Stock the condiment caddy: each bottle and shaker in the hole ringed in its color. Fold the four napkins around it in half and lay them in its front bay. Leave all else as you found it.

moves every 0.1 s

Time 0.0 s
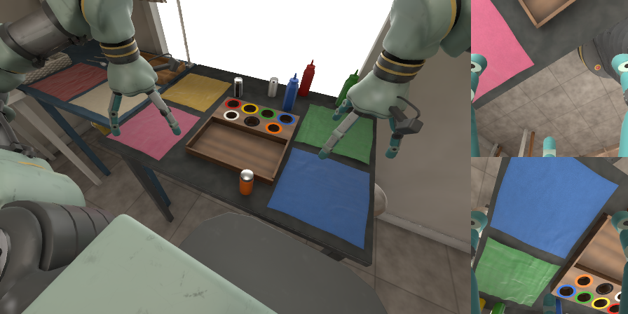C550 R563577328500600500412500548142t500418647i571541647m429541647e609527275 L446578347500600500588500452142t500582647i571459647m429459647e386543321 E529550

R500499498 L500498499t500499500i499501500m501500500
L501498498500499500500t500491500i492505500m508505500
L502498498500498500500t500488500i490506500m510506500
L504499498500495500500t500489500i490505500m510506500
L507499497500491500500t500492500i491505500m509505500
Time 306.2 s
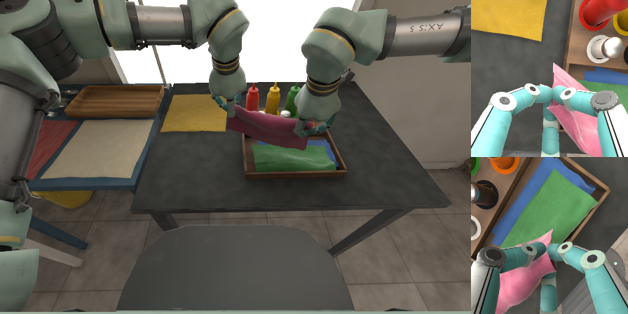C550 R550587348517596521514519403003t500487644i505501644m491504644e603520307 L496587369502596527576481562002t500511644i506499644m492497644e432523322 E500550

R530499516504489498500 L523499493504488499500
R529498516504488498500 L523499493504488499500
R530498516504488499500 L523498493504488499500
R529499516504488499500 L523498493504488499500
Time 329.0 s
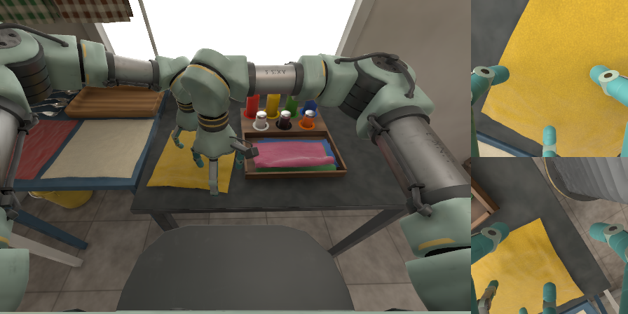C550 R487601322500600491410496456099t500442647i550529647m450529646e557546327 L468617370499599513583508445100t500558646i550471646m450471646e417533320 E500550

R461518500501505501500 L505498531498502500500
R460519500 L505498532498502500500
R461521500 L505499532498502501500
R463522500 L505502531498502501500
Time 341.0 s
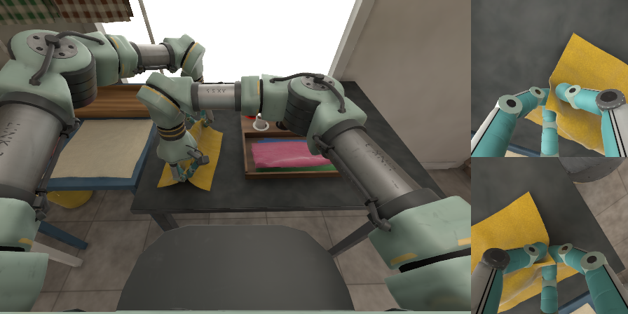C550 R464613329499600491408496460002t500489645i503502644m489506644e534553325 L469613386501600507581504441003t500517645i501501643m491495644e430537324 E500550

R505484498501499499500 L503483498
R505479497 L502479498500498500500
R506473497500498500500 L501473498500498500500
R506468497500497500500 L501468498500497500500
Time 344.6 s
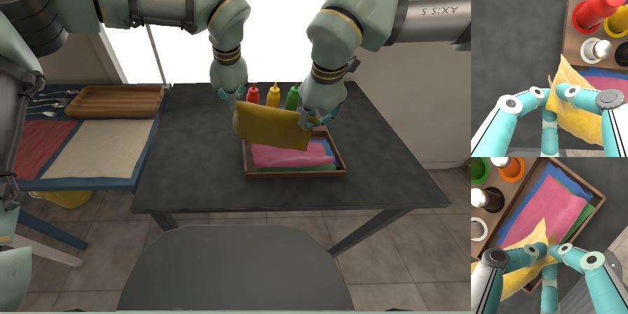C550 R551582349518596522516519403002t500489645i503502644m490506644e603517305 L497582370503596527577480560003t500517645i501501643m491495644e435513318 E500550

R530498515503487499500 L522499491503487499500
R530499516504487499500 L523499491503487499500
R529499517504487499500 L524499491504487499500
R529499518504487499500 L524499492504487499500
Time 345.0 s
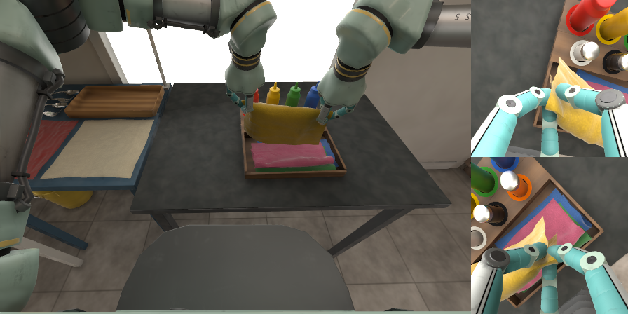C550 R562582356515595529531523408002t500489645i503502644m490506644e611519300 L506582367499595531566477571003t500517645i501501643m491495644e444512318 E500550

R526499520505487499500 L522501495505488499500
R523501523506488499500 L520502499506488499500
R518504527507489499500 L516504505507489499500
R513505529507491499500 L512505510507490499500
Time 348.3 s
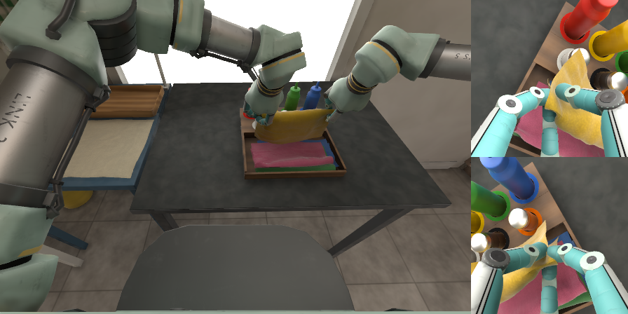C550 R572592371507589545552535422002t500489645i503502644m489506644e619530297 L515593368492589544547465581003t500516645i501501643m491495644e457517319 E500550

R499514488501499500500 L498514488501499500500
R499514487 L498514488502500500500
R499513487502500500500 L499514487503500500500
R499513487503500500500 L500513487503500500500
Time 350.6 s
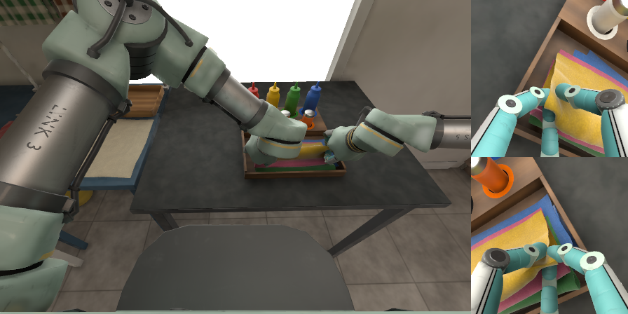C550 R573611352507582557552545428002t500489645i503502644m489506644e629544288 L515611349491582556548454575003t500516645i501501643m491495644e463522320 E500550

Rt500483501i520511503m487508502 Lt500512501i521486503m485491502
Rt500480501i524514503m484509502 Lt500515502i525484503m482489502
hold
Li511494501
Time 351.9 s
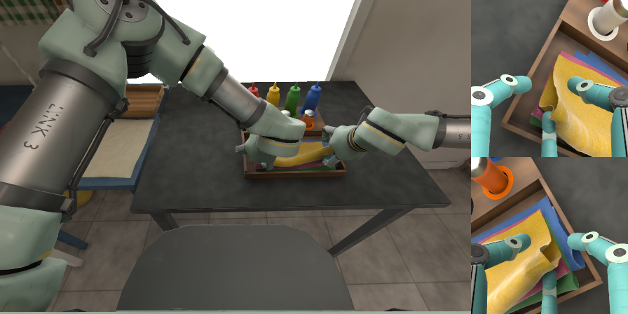C550 R573611352507582556552545428048t500468646i528516647m473516647e629543287 L515611349491583555548455575048t500532647i528484647m472484646e463521320 E500550

R501496499 L497496499
R501496499 L497496499
R502496499 L497496499
R501496499 L497496499
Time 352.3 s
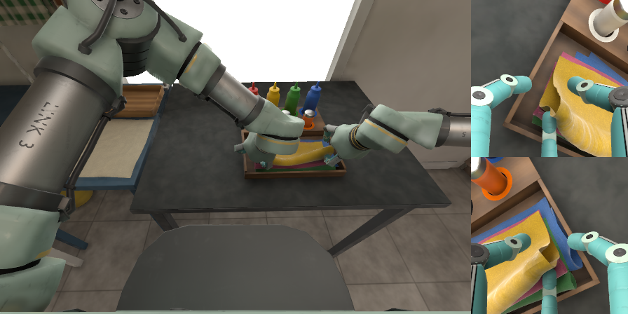C550 R574610352507583556552545427048t500468646i528516647m473516647e629543287 L514610349491583555548455576048t500532647i528484647m472484646e462520320 E500550

R501496499 L497497499499500500500
L497497499
hold
hold
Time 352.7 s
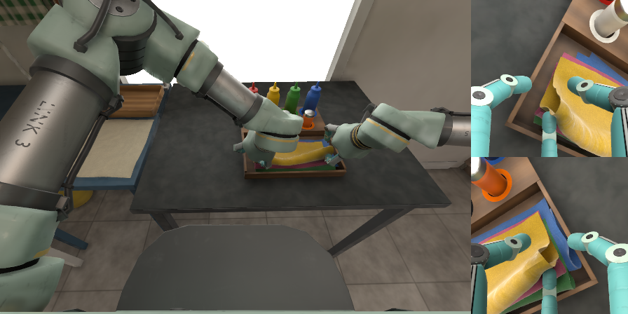C550 R575609352507583556552545427048t500468646i528516647m473516647e630543286 L513609349491584554548456576048t500532647i528484647m472484646e461520320 E500550

hold
R500498498499500500500
L498499498
R501498496 L497498496
R502498495 L496498494499500500500
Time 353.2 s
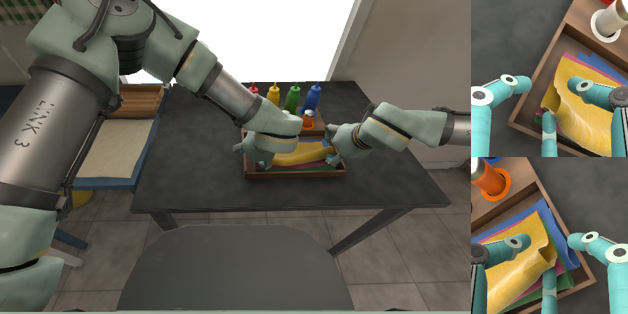C550 R575609352507583555552544427048t500468646i528516647m473516647e630543286 L513609349491584554548456576048t500532647i528484647m472484646e460520320 E500550

R504498492499500500500 L495498492
R504498491498500500500 L495498491498500500500
R505498490 L494498490
R505498490498500499500 L494498490498500500500
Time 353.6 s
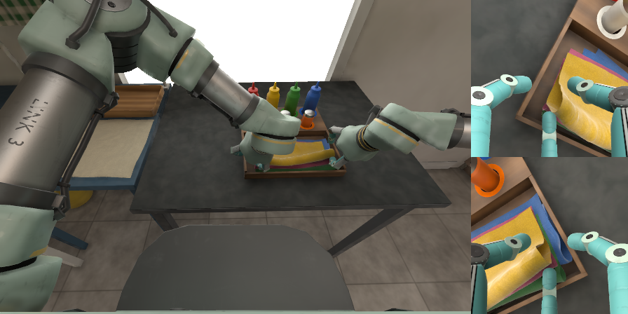C550 R577609349507584553552543426048t500468646i528516647m473516647e632543283 L511609346491585553548457577048t500532647i528484647m472484646e459519320 E500550

R505498491498500499500 L493498490
R505498491 L494498490498500500500
R504498492498500500500 L494498492
R503498492 L495499493
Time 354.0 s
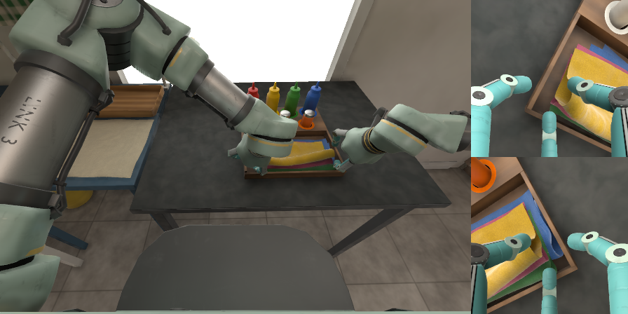C550 R579609346507586551553541425048t500468646i528516647m473516647e633543280 L509609343491586551548459578048t500532647i528484647m472484646e457518320 E500550

R502498495 L496499495499500499500
R501498496e501497498 L498499496
hold
L499499498
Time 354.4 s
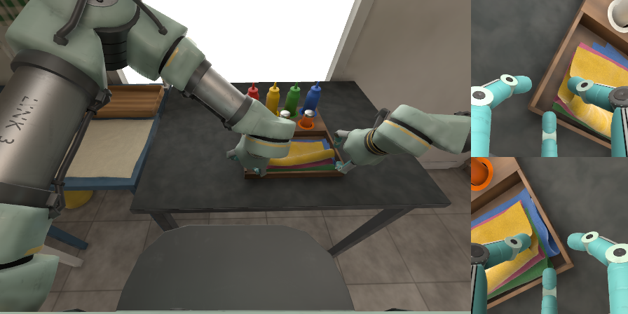C550 R580609345507586551553540425048t500468646i528516647m473516647e634542279 L509609342492586550547459578048t500532647i528484647m472484646e456518320 E500550

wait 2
R499495499 L499496499
R499492499499500500500 L499492499499500500500
R499485499 L500485499
R498480500498501500500 L501480500498499500500
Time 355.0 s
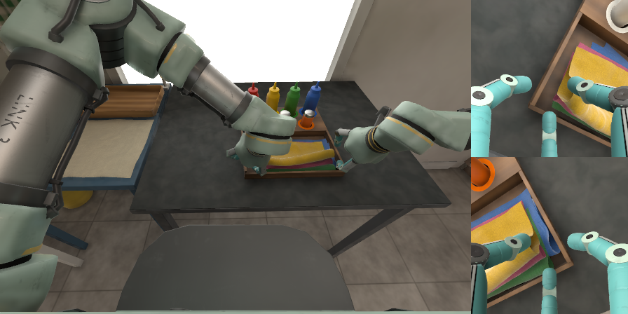C550 R579607345507586550553540425048t500468646i528516647m473516647e634541279 L509607342492587549548460578048t500532647i528484647m472484646e456517320 E500550

R494478502497503502500 L504478502498497498500
R491479504497506504500 L507480505497494496500
R488486506497509506500 L509487508497491494500
R487493508498510507500 L511493510498490493500
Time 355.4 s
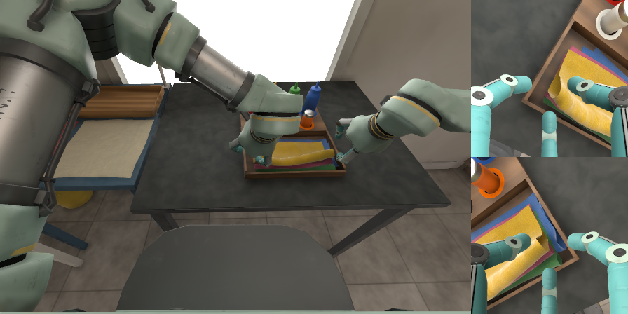C550 R577600346506588547546539420048t500468646i528516647m473516647e632537281 L511600344492588546541461582048t500532647i528484647m472484646e454514319 E500550

R487498508498511507500 L511498510499489493500
R487499508499511507500 L512500509499489493500
R488499508499511508500 L512500509499489493500
R487499507499511508500 L512499509499489492500
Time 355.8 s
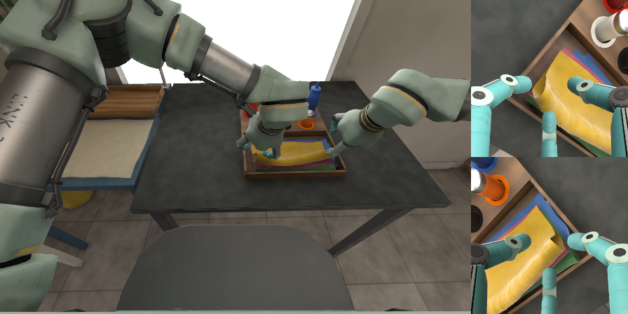C550 R573600349504590544531541414048t500468646i528516647m473516647e629537286 L516601347494590543526460588048t500532647i528484647m472484646e456518320 E500550

R487499508499511508500 L511499509499489492500
R487499508499511507500 L511499509499489492500
R487499508498510507500 L511500509499489493500
R487500507498510507500 L511500509500490493500
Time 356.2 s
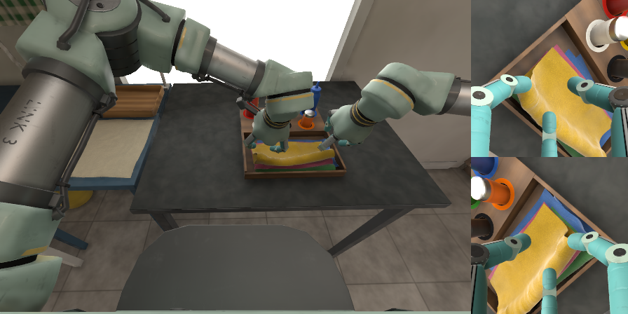C550 R568600353502591542515541410048t500468646i528516647m473516647e626538290 L520601351496591541509459591048t500532647i528484647m472484646e457521321 E500550

R489502507499509507500 L510502508500491494500
R491504505500508505500 L507504507500493495500
R495505503500505503500 L504506504
R497505502 L501505502500498498500
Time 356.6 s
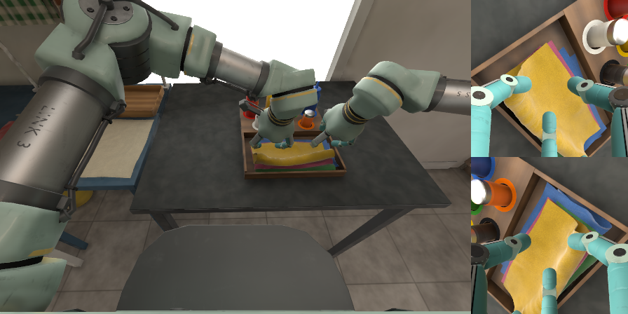C550 R565602355499591541503541409048t500468646i528516647m473516647e624540293 L524602354498591540498459591048t500532647i528484647m472484646e459525322 E500550

R498503501 L499504500
hold
hold
L499498499
hold
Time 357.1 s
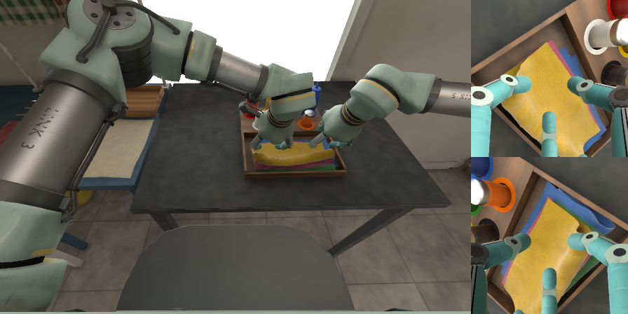C550 R565603355499591541503541409048t500468646i528516647m473516647e624541294 L524604354498591540497460591048t500532647i528484647m472484646e459526323 E500550

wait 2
L499499499
R500500498 L500500499
R500501498 L500501498
R500503497 L501502498
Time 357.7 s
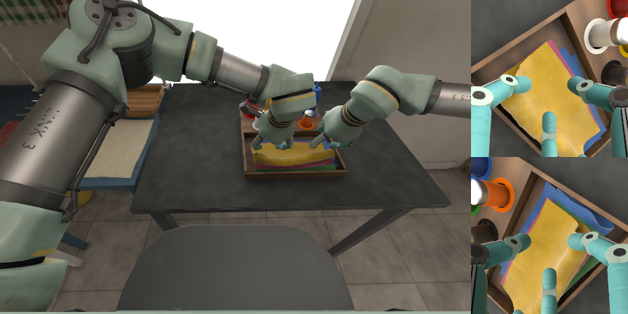C550 R565604355499591541503541409048t500468646i528516647m473516647e624541293 L524604354498591540497460591048t500532647i528484647m472484646e459526323 E500550

R499504497 L502503497
R499504497 L503504497
R499504497e499499501 L503504497
R500504497 L502504498
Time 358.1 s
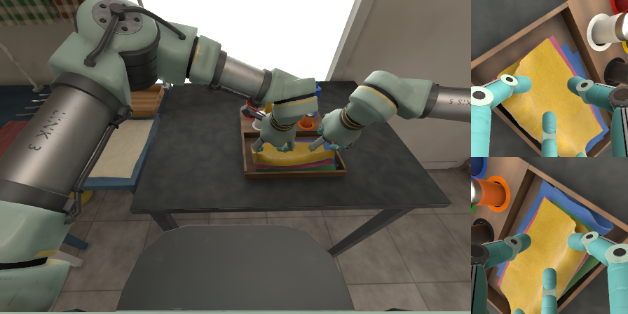C550 R565606354499591541503541409048t500468646i528516647m473516647e624542293 L525606353498591540497460591048t500532647i528484647m472484646e460527323 E500550

R499505497 L502505497
R499505497 L501505497
R499505496 L501505496
R500504496 L500505496
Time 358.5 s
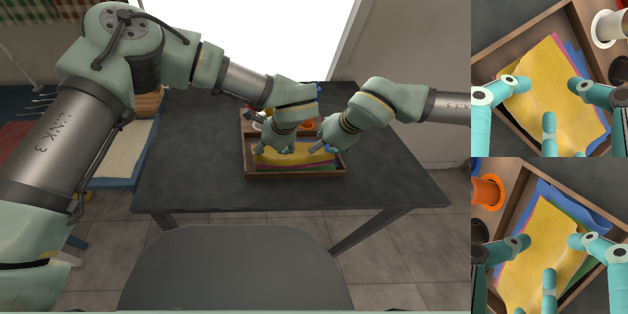C550 R565608354499591541503541409048t500468646i528516647m473516647e624542293 L526608353498591540497459591048t500532647i528484647m472484646e461529323 E500550

R499504496 L499505496
R499505496 L499505496
R499505496 L499504496
R499505496 L499505496
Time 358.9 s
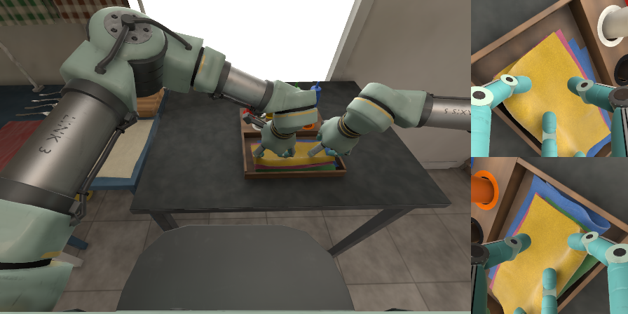C550 R565610352499591541503541409048t500468646i528516647m473516647e625543293 L526610352498591540497460591048t500532647i528484647m472484646e462530323 E500550

R499504497 L499505496
R499504497 L499505496
R499504497 L499505497
R499505497 L499505497
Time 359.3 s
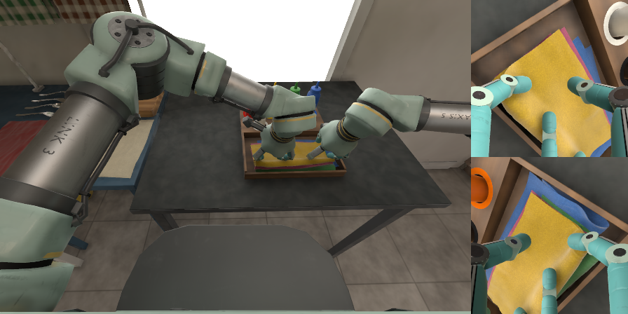C550 R565612352499591541503541409048t500468646i528516647m473516647e625545293 L526613351498591541497459591048t500532647i528484647m472484646e462532323 E500550

R499505497 L499506497
R500505497 L499505497
R500505498 L499505497
R499504498 L499505497
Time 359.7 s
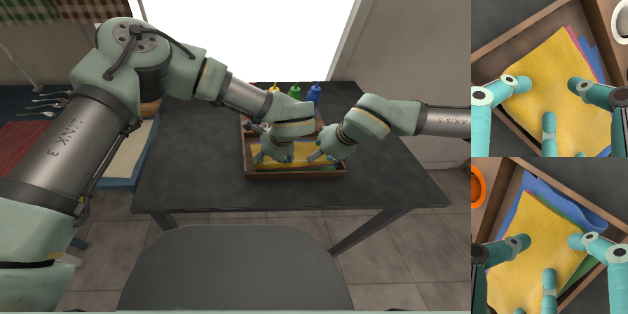C550 R566615351499591541503541409048t500468646i528516647m473516647e625546293 L526615350498591540497460591048t500532647i528484647m472484646e462533324 E500550

R499504498 L499505497
R499503497 L499503498
R499502498 L499502498
hold
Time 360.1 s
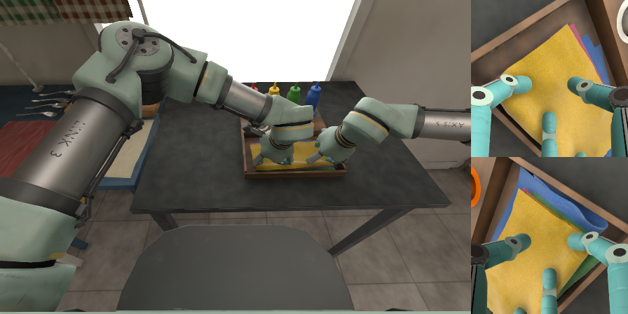C550 R565616351499591541503541409048t500468646i528516647m473516647e625547293 L526617350498591540497459591048t500532647i528484647m472484646e462534324 E500550

R499499499
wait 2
R499497499 L499496499
R499495499 L499494499
R499491499 L499489499
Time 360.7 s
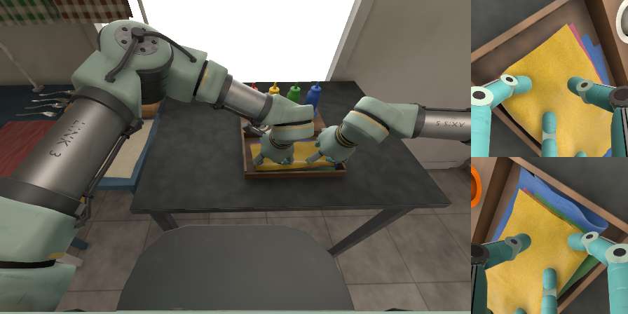C550 R565616351499591541503541409048t500468646i528516647m473516647e625547293 L526616349498591540498460591048t500532647i528484647m472484646e462534324 E500550

R499487499 L499484499
R499483499 L499477499
R499479499 L499472499
R499477498 L496470498
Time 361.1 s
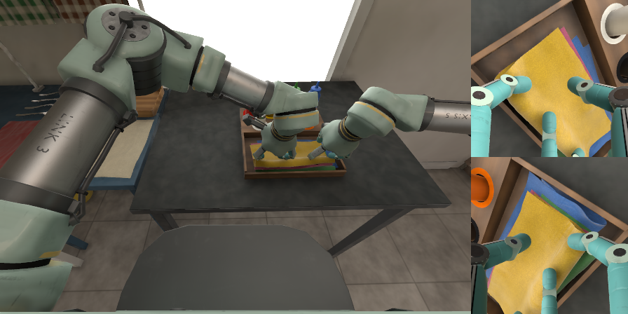C550 R565610351499591541503541409048t500468646i528516647m473516647e626544292 L526608349498591540497459591048t500532647i528484647m472484646e461529323 E500550

R500477498 L494470498
R501477498 L488473496
R503477497 L483476494
R505478495 L477481493
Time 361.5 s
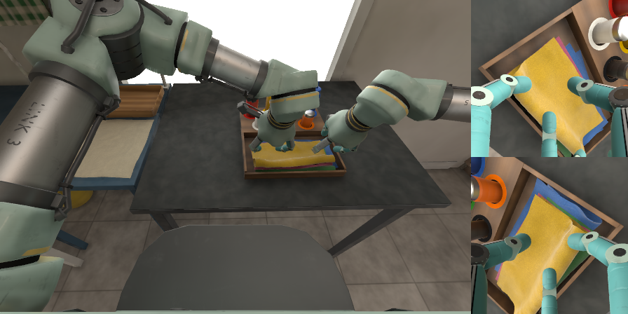C550 R566602350499591541503541409048t500468646i528516647m473516647e626541291 L522599348499591541498459591048t500532647i528484647m472484646e457523322 E500550

R508480493t500496500i504502500m496502500 L475485492t500505500i504498500m496498500
R511482492t500487500i511506500m488507500 L473488492t500513500i511493500m489494500
R513484491t500480500i518510500m482510500 L473489491t500520500i518489500m482490500
R514486490t500475500i522513500m478513500 L472489491t500525500i522487500m478488500e476488496
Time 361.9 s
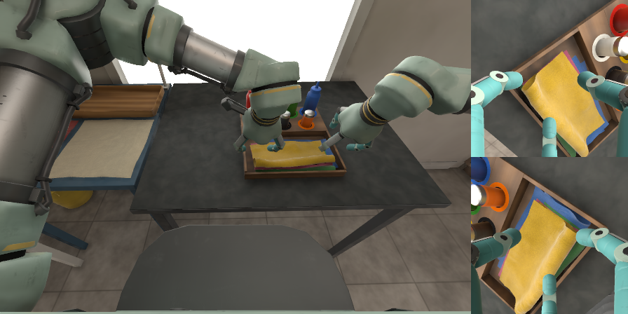C550 R571596348499591541503541409078t500452647i540523647m460523647e629538286 L513595346499591541498459591078t500548647i540477647m460477647e448518321 E500550

R515487490t500475500i524514499m476514499 L472489491t500526500i524486500m476486500
R515487490t500473500i524514499m476514499 L472488491t500526500i524486500m476486500
R515487489t500479500i520511499m480511499 L473489491t500522499i520489499m480488499
R515487489t500488500 L473488491t500512500
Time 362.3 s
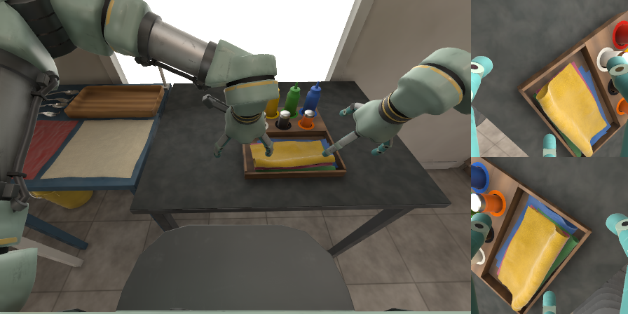C550 R576592344499591541503541409142t500420647i569539647m432539646e633538279 L503591343499591541497459591142t500580647i569460647m431460647e439514319 E500550

R515487489t500495500i505503500m495503500 L473489491t500506500m495497500
R515488490 L472489491
R516488490 L472489491t500500499
R515488489 L472489491
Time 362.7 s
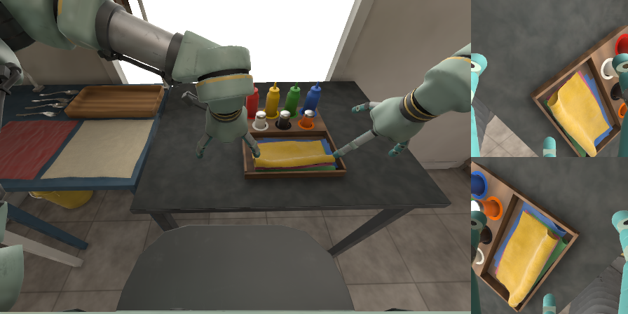C550 R583588341499591541502541409142t500418647i571541647m429541647e636538273 L493588340499591541498459591142t500582647i571459646m429459647e429511316 E500550

R515487489 L473488491
R515487489 L473489491
R515487489 L473489491t500500501
R516487489 L472489492
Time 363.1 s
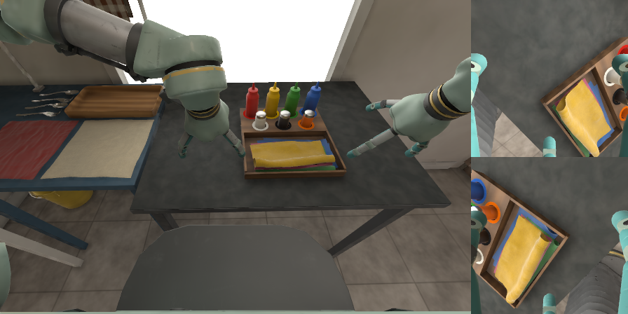C550 R588584337499591541503541409142t500418647i571541647m429541647e639539266 L484584337499591541498459591142t500582646i571459646m429459647e419509312 E500550

R515488490 L473489492
R513489491 L476490492
R510491493 L481492493
R507493495 L486494495
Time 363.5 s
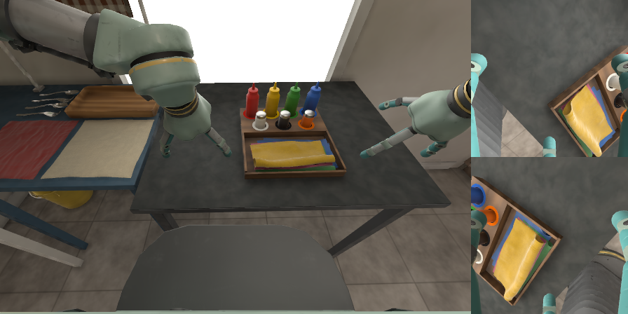C550 R593581335499591541503541409142t500418647i571541647m429541647e641540261 L476581335499591541497459591142t500582647i571459646m429459647e410507308 E500550

R505495496 L491496497
hold
hold
hold
